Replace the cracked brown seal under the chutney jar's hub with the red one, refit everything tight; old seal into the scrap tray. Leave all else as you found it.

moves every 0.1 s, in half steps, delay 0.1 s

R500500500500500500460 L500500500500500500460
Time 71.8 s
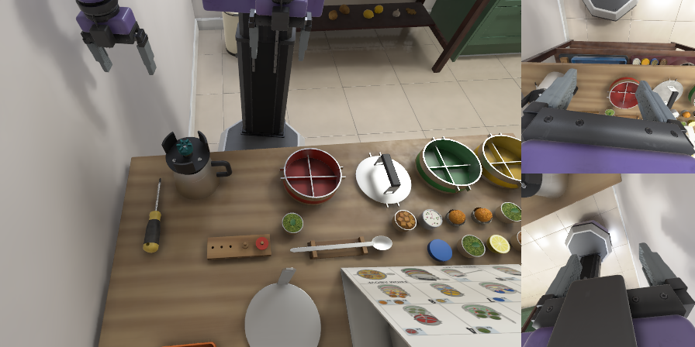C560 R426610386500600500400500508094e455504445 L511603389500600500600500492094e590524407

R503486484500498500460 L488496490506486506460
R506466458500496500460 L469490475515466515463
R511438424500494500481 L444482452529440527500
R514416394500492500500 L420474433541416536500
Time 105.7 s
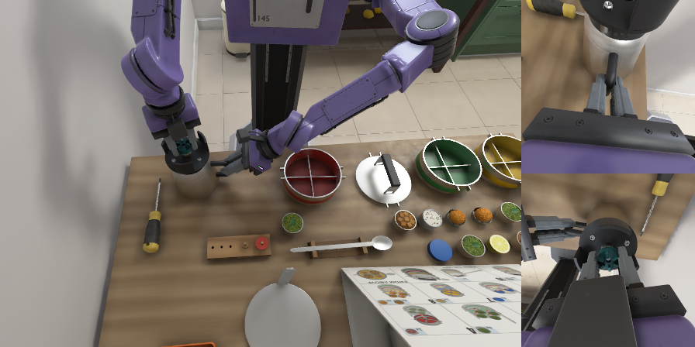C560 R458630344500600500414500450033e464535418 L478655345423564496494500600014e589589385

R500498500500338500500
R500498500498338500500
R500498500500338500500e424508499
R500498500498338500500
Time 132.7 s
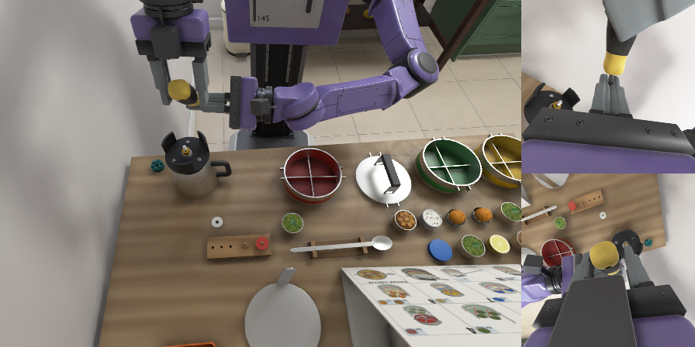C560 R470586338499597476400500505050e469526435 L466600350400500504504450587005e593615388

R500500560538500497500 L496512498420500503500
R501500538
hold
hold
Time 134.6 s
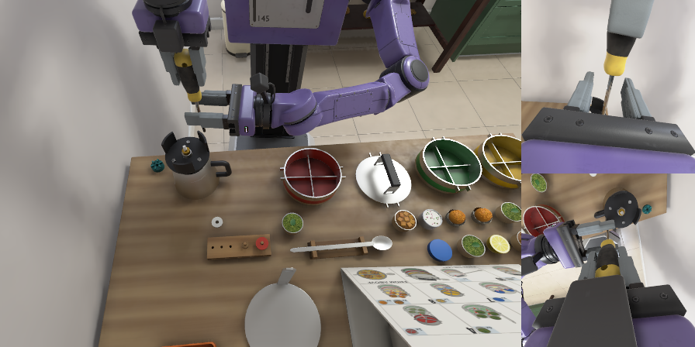C560 R470586350500600500400500505033e466527434 L465604350400500504504500600045e591620390

R492500494500512500500 L564506496500500498500
R477500485500532500500 L576516495500500492500
R453500472500560500500 L570538495501498482500
R431500461500586500500 L554568492499496468500
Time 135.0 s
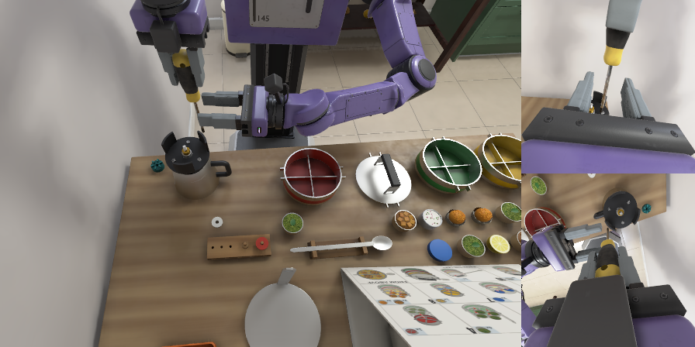C560 R469586349500600500401500510033e466527433 L473605349400501504504500600045e598621391

R418500455500602500500 L540600491500494452500
R414500453500608500500 L538628489500494438500
R421500459500598502500 L542644488501492430500
R437498466500580502500 L547648486501490426500
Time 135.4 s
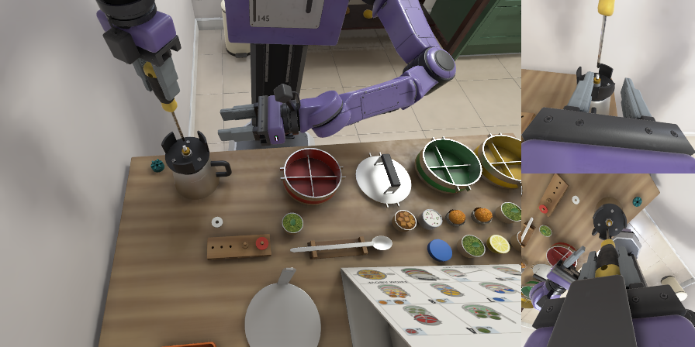C560 R457586342500600500418500557033e465530426 L481618348403523502501499600045e606614391

R457498476500556502500 L545632486500490434500
L538606487500492444500e487438486
R490500496 L526572491499494462500e486458489
L516540495499496478500e492468494
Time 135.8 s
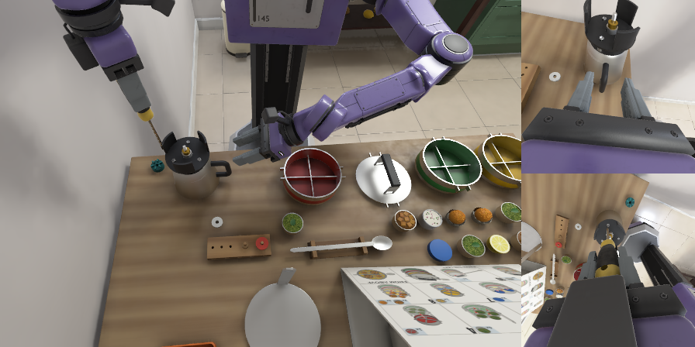C560 R449586338500600500444499583033e463533420 L488640346417556497496499600045e606603389

Le494484496
hold
R500498500
hold
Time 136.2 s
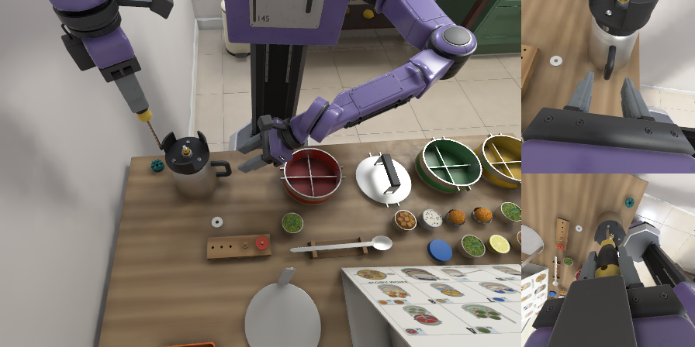C560 R448586338500600500446500584033e463533420 L490645345423564496494500600045e605600388

hold
hold
hold
L498498502
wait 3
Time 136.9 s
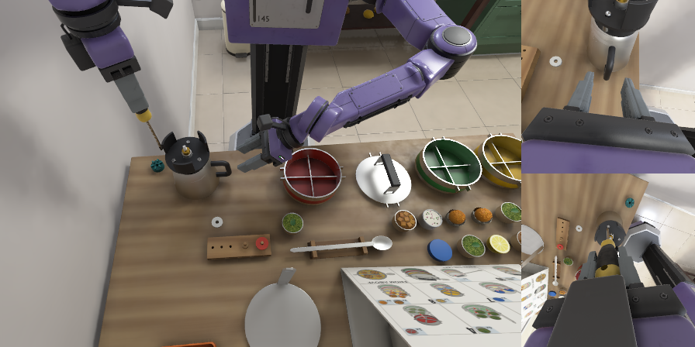C560 R448586338500600500445500584033e463533420 L490645346423564496495500600045e605599388

hold
R506512504500472500500 L484512499
R510524508500444500500 L468526501
R514532511500426500500 L454540500
R512530510500428500500 L450544500
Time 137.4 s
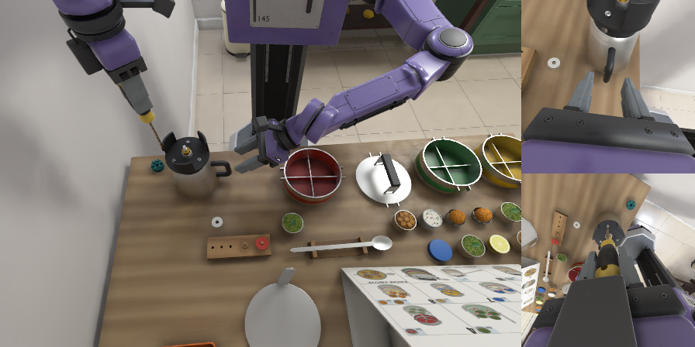C560 R449588338500600500432500574033e463533421 L487647346423564496495500600045e603600388

R508522508500448500500 L452542500
L458536498
L472524501
hold
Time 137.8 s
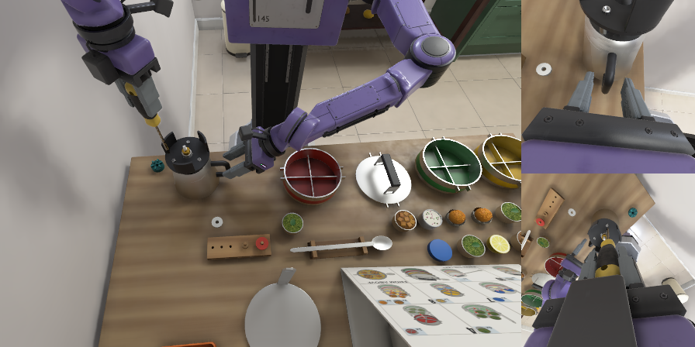C560 R450592339500600500415500552033e462532423 L479653346423564496495500600045e596604386

hold
L498500500
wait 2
R500514500500484498500 L500500500500500500460
R502528500500468500500 L500500500500500500460
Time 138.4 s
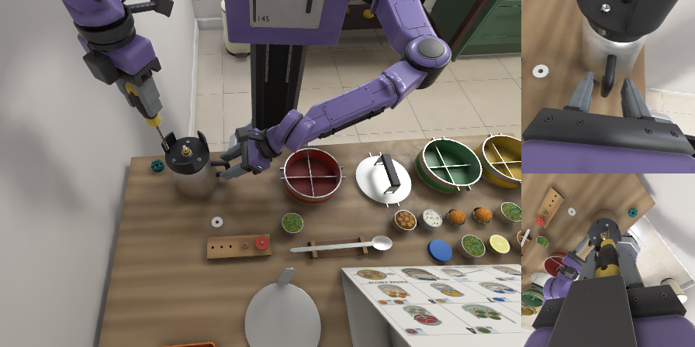C560 R451592339500600500414500552033e462532423 L478654346423564496495500600045e594605386

R502538500500458500500 L500500500500500500466
R500536500500460500500
R500524500500472500500
hold
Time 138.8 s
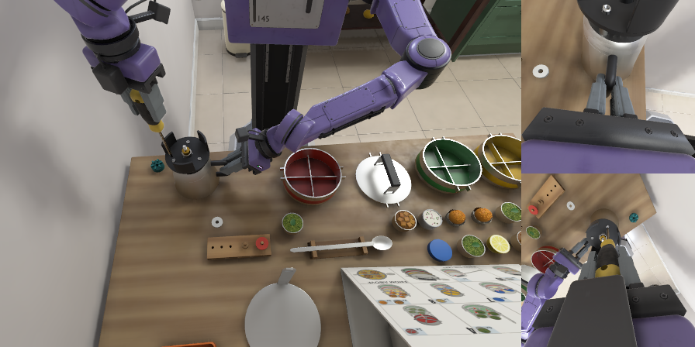C560 R451597339500600500406500535033e460532422 L478654346423564496495500600014e594605386

hold
hold
hold
R500502500
R500504500
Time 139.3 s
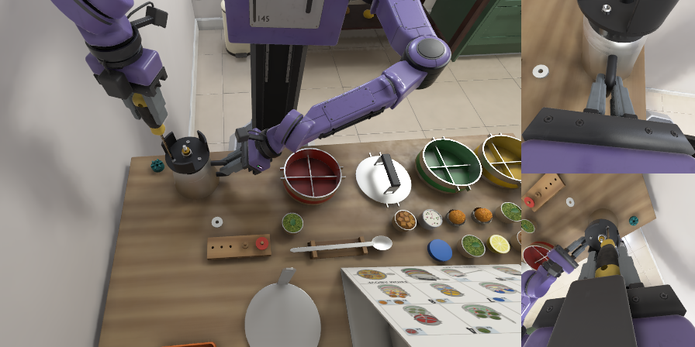C560 R451598339500600500404500529033e460532422 L478654346423564496495500600014e593605386

R500508500
R500510500500492500500
R500508500500450500500e490498500
R500506500500402500500
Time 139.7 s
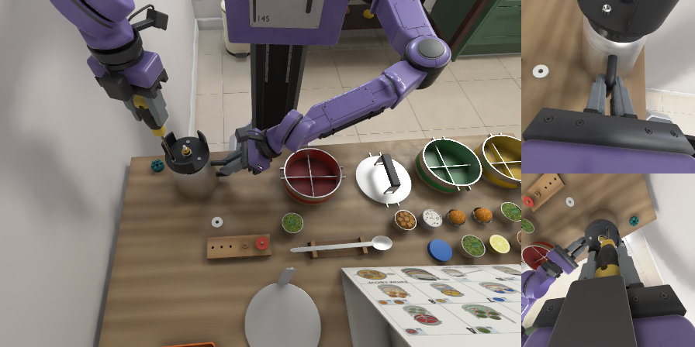C560 R451599339500600500404500527033e460532422 L478654345423564496495500600014e593605386

R502506500500362500500
R502506500500344500500
R500506500500338500500
R500506500500336500500
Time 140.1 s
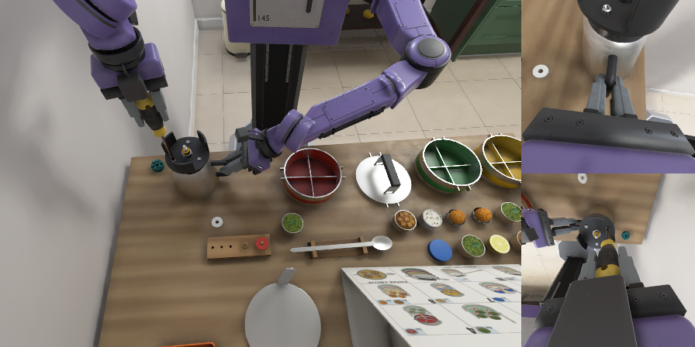C560 R451600339500600500409500458033e454532422 L478654346423564496495500600014e593604386

R500506500500336500500
R500506500500344500500
R500506500500386500500
hold
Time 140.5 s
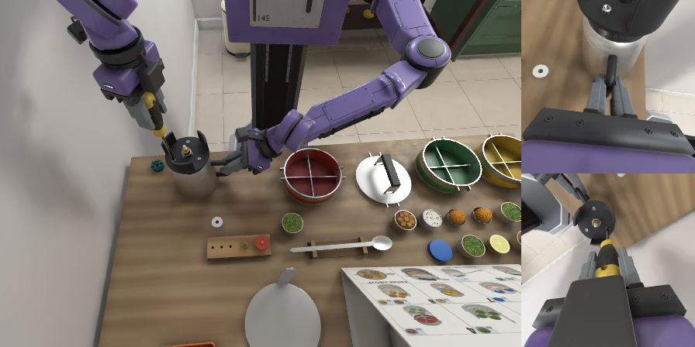C560 R451600339500600500475500403033e444533422 L478654346423564496494500600014e593604386

hold
R500506500500492500500
hold
hold
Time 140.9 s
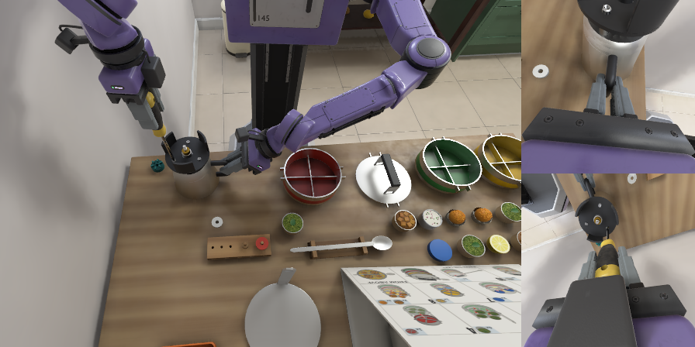C560 R451600339500600500493500400033e440534422 L478654346423564496494500600014e593605386

hold
R500506500500450500500
R500506500500402500500
R500506500500360500500
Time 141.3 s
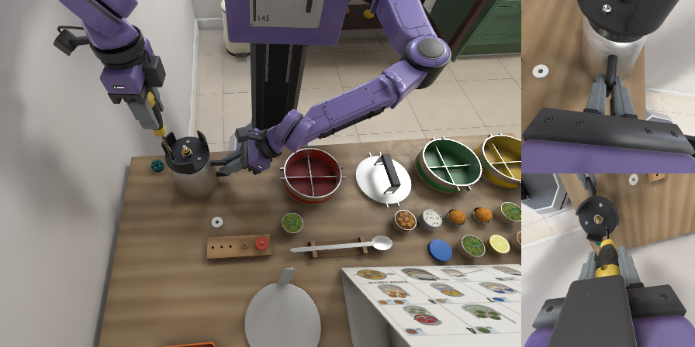C560 R451600340499600500504500400033e440534422 L478654346423564496494500600014e593605386

R500506500500350498500
R498500500500368498500
R498494500500408498500
R500492500500490498500
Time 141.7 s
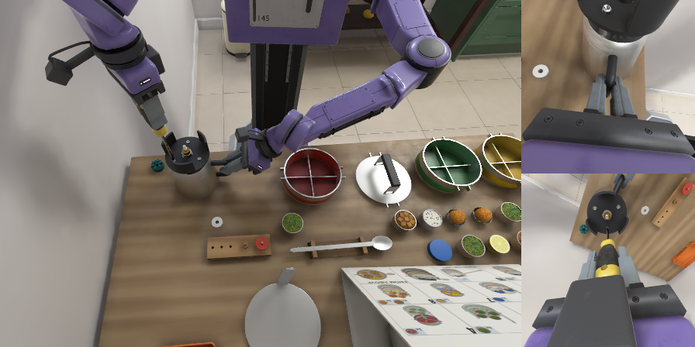C560 R451600340500600500572500431033e431538421 L478654346423564496494500600014e594605386

R500492500500568500500
R502494500500626500500
R500498500500652500500
R500500498500660500500
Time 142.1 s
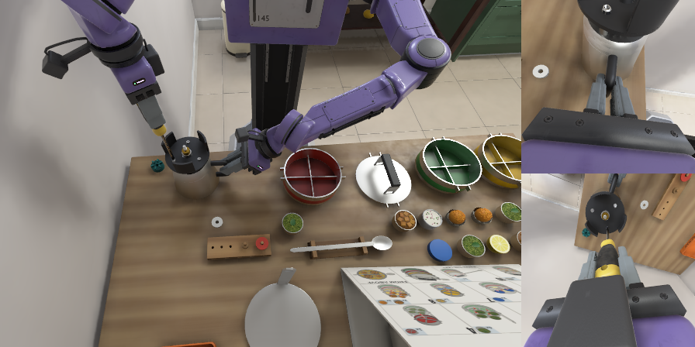C560 R451599340500600500547500411033e433537421 L478654345423564496495500600014e593605386

R498500498502662500500
R498498500502662500500
R498498500502662500500
R498498500500662500500
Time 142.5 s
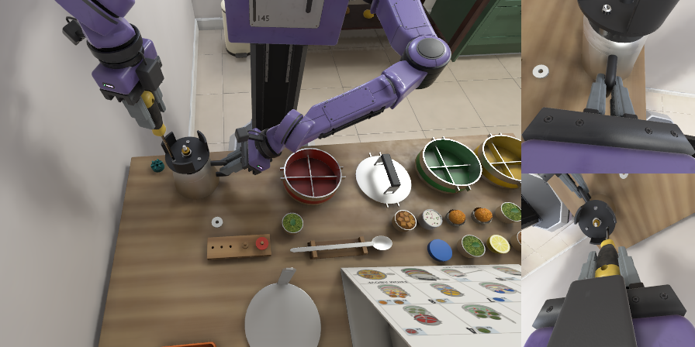C560 R451599339500600500460500408033e443533422 L478654345423564496495500600014e593604386

R498498500500662500500
R498498500500662500500
R498500500500662500500
R498500500502662500500
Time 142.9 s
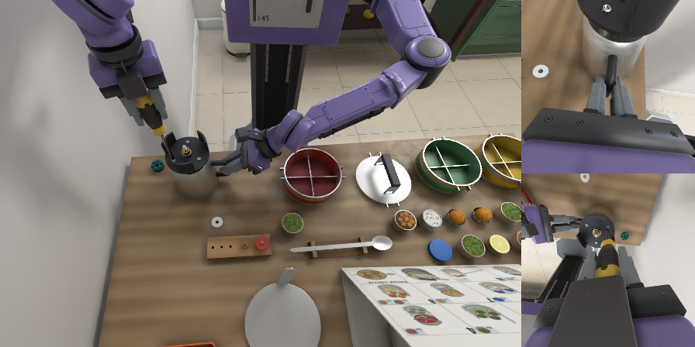C560 R451599339500600500404500474033e454531423 L478654345423564496495500600014e593604386

R500502502502658500500
R500506502500632500500
R500510502500592500500
R500510500500510500500
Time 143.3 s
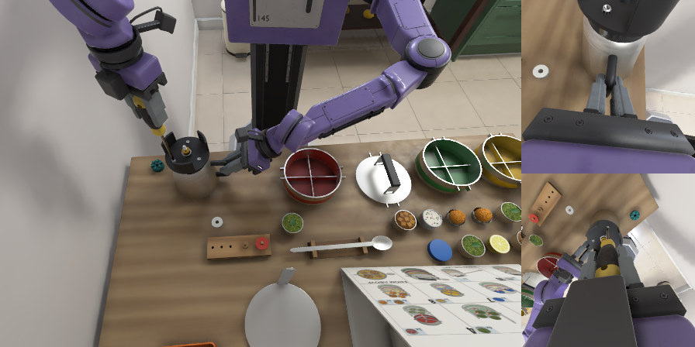C560 R451599339500600500415500553033e463532422 L478654345423564496495500600014e593604386

R500508500500432500500
R500506498500372500500
R500506498500346500500
R500506498500336500500
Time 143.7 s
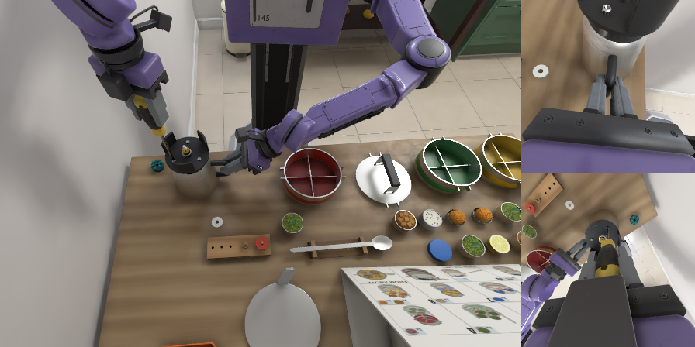C560 R451600339500600500403500524033e462532422 L478654345423564496494500600014e593604386

R502506500500334500500
R502506500500334500500
R502506500500334500500
R500506500500334500500
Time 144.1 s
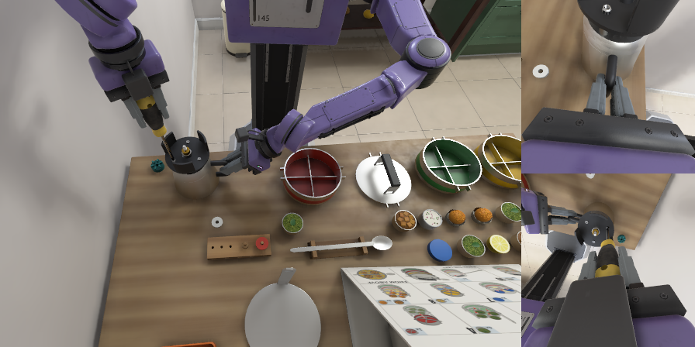C560 R451600339499600499420499440033e452532423 L478654346423564496494500600014e593604386

R500506500502334500500
R500506500502334500500
R500506500500334500500
R500506502500334498500
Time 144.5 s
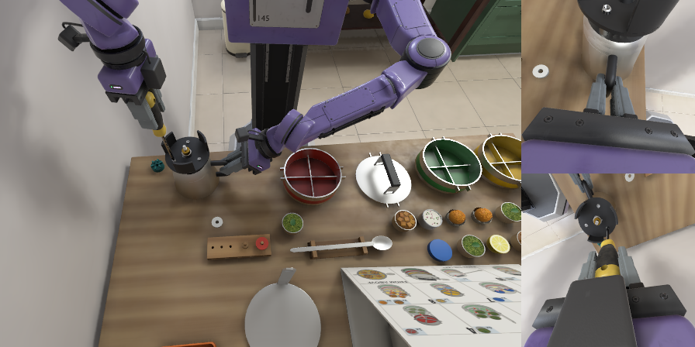C560 R452600339499600500497500400033e441534422 L478654346423564496494500600014e593604386

R498506502500342498500
R498506500500384498500
hold
hold
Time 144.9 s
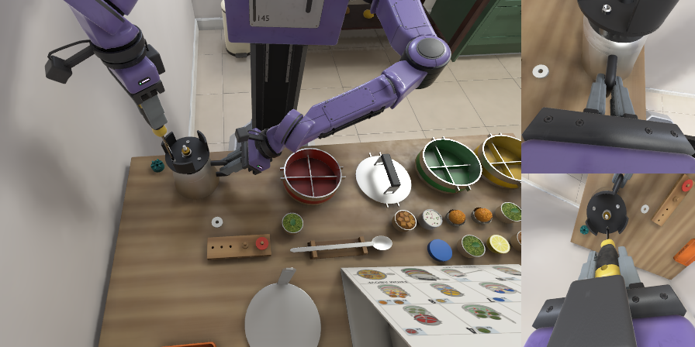C560 R451600340500600500568500427033e431538421 L478654346423564496494500600014e593605386

R500506500500490500500
hold
hold
hold
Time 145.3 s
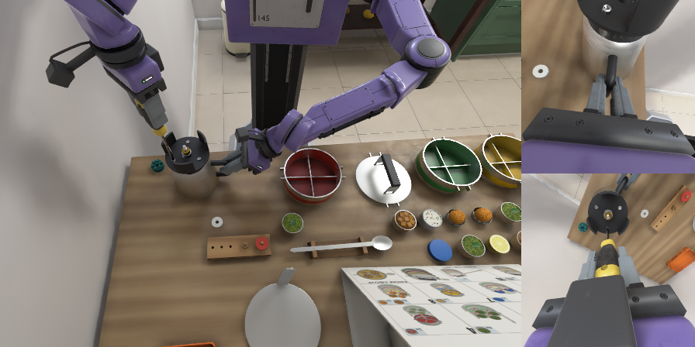C560 R451600340500600499573500431033e430539421 L478654346423564496494500600014e593604386

R500498498502478500500
R500492498502470500500
R500490498502512498500
R500492500500574498500
R500494500500628500500
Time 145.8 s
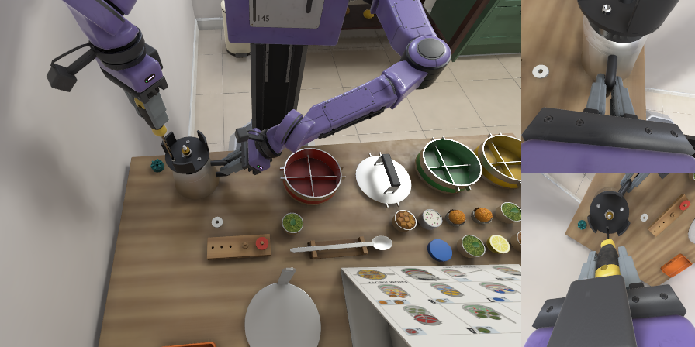C560 R451599339500600500578500438033e430540420 L478654346423564496495500600014e594604386

R500496500500652500500
R500498498500660500500
R498498498500662500500
R498500500500662500500
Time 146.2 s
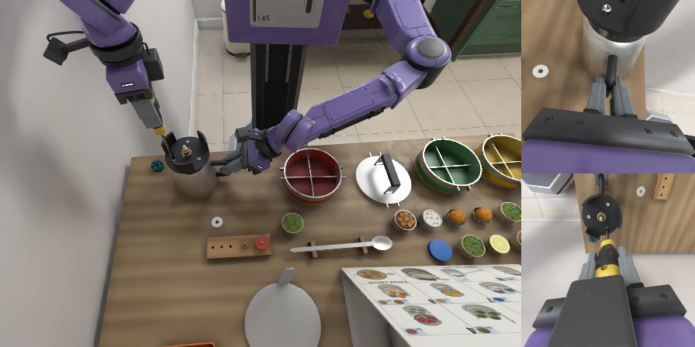C560 R451599339500600500515500401033e438535422 L478654346423564496495500600014e593604386

R498498500500662500500
R498500500502662500500
R498500500502662500500
R498500500502662500500
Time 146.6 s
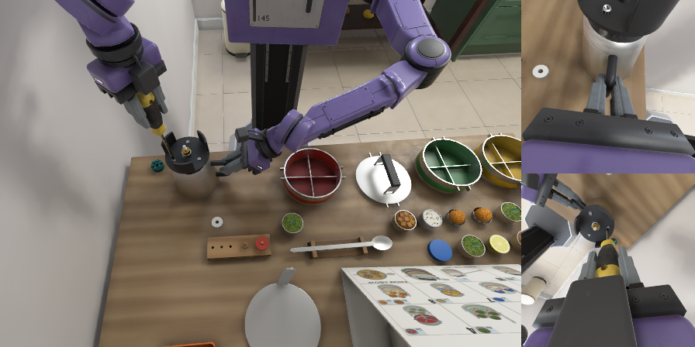C560 R451599339500600500432500427033e449532423 L478654345423564496495500600014e593604386

R498498500500662500500
R500498500500662500500
R500500500500658500500
R500506502500632500500
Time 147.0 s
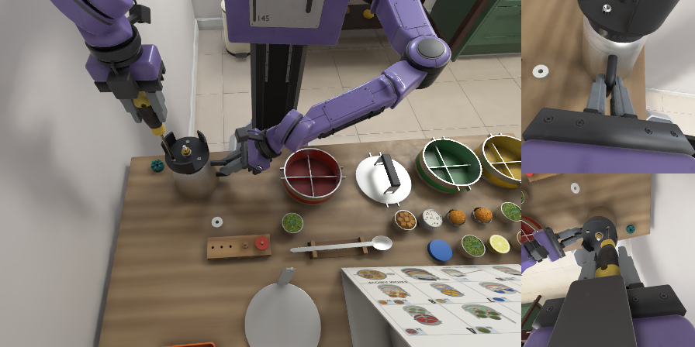C560 R451599339500600500400500507033e459532422 L478654345423564496495500600014e593604386

R500512500500592500500
R500512500500510500500
R500508500500432500500
R500506498500372500500
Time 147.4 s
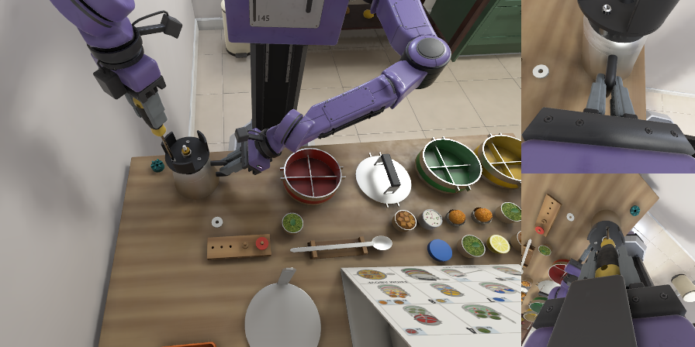C560 R451600340500600500420500560033e465532422 L478654345423564496494500600014e593604386

R500506498500346500500
R500506498500336500500
R500506498500334500500
R502506500500334500500
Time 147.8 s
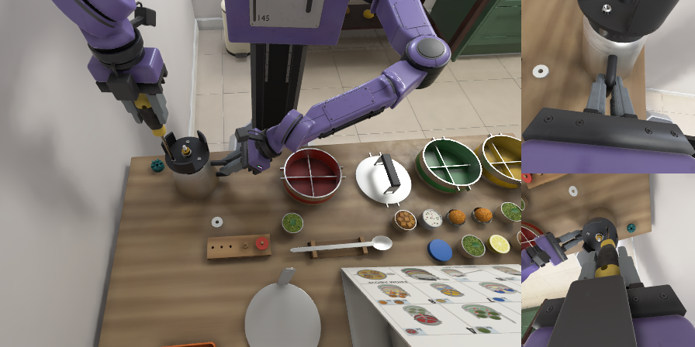C560 R451600339500600500400500491033e457532422 L478654346423564496494500600014e593604386

R502506500500334500500
R502506500500334500500
R500506500500334500500
R500504500500334498500
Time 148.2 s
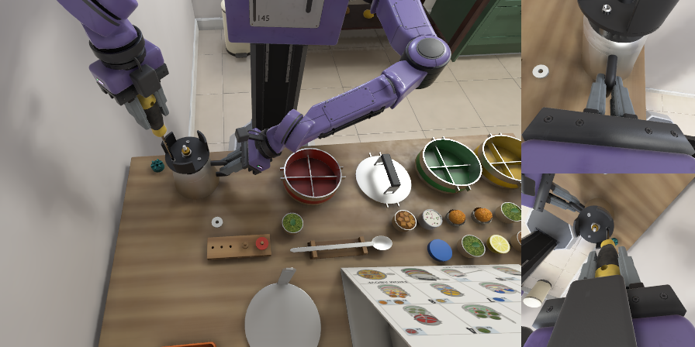C560 R451600339499600500445499417033e446532422 L478654346423564496494500600014e593605386

R500504500500334498500
R500504500500334498500
R500504500500340500500
R500498500500366500500
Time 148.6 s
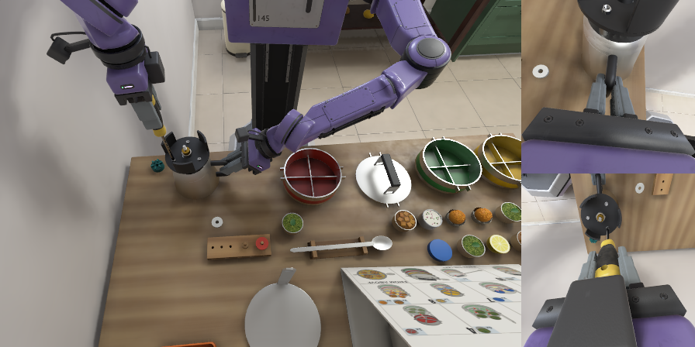C560 R451600340500600500531500405033e436536422 L478654346423564496494500600014e594605386

R498492500500406498500
R498490500500488498500
R500492500500566498500
R500496500500626500500
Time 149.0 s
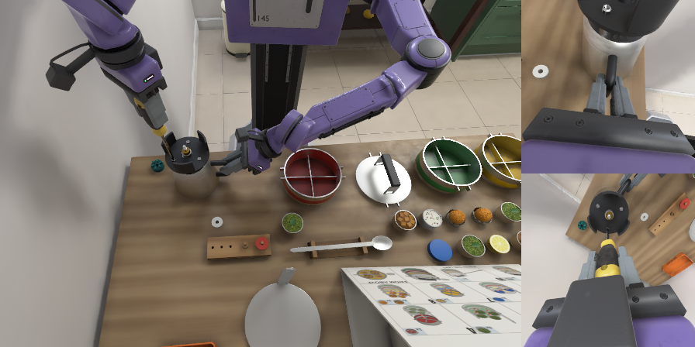C560 R451599339500600500578500437033e430540420 L478654345423564496495500600014e594605386

R502498500500652500500
R500498498500660500500
R498498498500662500500
R498498498500662500500
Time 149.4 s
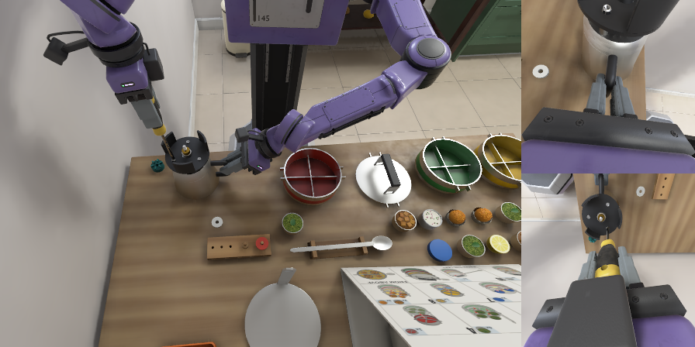C560 R451599339500600500515500401033e438535422 L478654345423564496495500600014e593604386

R498498500502662500500
R498498500502662500500
R498498500502662500500
R498498500500662500500
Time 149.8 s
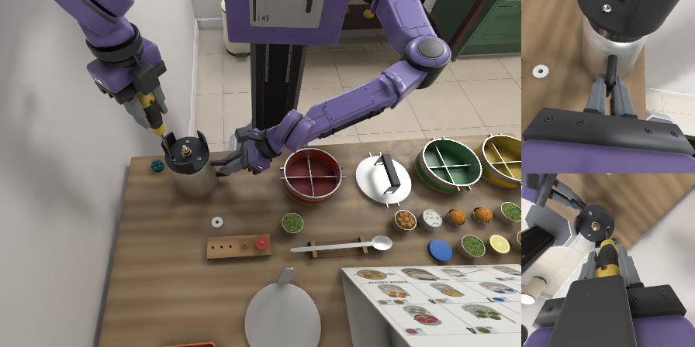C560 R451599339500600500432500427033e449532422 L478654345423564496495500600014e593604386

R498500500500662500500
R500500502500662500500
R500500502500654500500
R500500502500614500500
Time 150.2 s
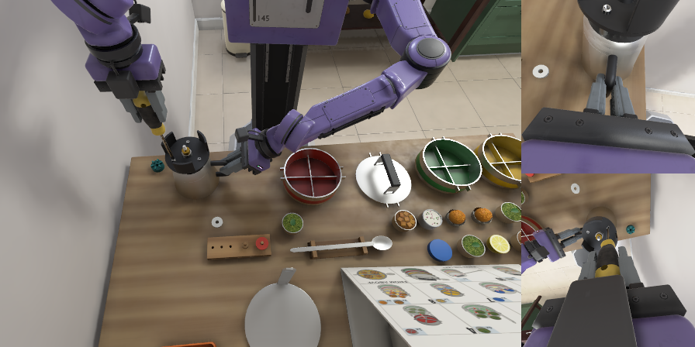C560 R451598339500600500400500507033e459532422 L478654345423564496495500600014e593604386

R500498500
hold
hold
hold
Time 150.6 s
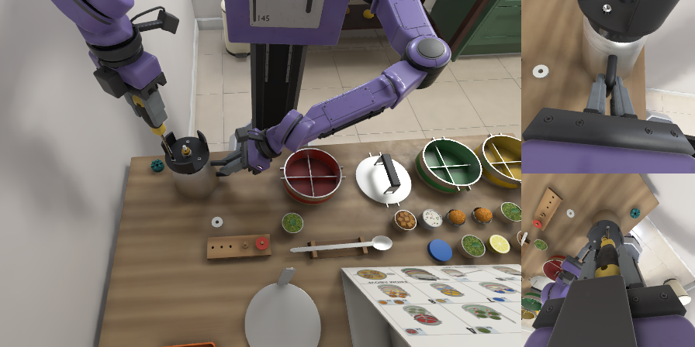C560 R451598339500600500416500554033e464532422 L478654345423564496495500600014e593604386

R500500500
R500504500500510500500
R498510502500530500500
R498512502500510500500
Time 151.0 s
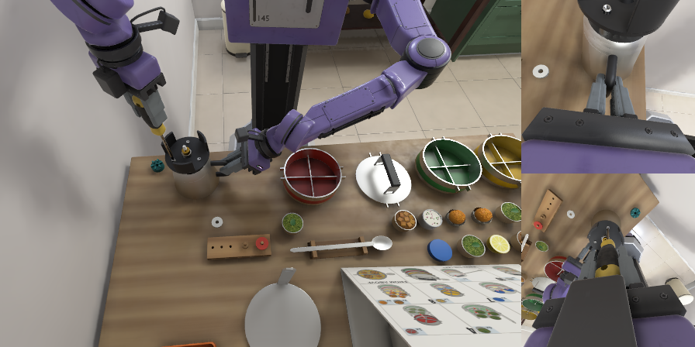C560 R451599339500600500417500556033e464532422 L478654345423564496495500600014e593604386

R500510500500454500500
R500506500500394500500e470498501
R500506498500356500500
R500506498500342500500
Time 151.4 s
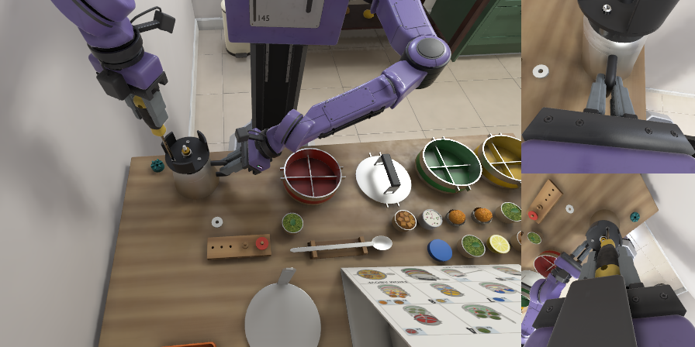C560 R451599340500600500406500534033e463532422 L478654345423564496494500600014e593604386

R502506498500336500500
R502506500500336500500
R502506500500334500500
R500506500500334500500
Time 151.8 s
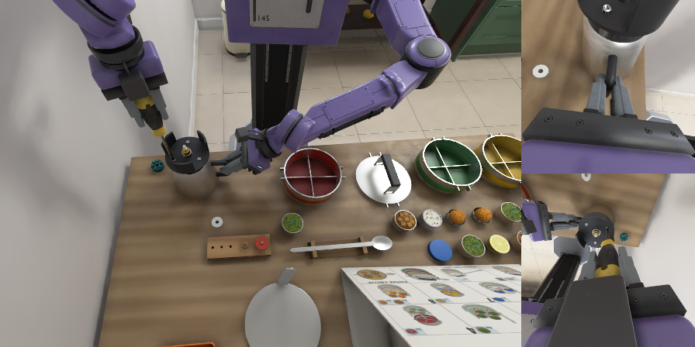C560 R451599339500600500414500449033e454532422 L478654346423564496494500600014e593605386

R500504500500334500500
R500504500500336500500
R500504500500336500500
R500504502500336500500
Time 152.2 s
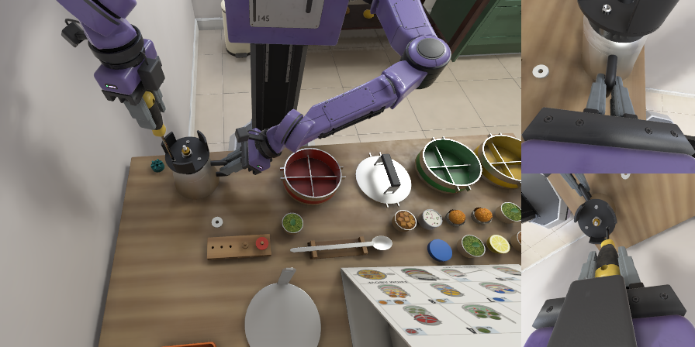C560 R451599339500600500486500401033e443533422 L478654346423564496494500600014e593605386

R500504502500334500500
R500500502500350500500
R498494500500380500500
R498492500500446498500
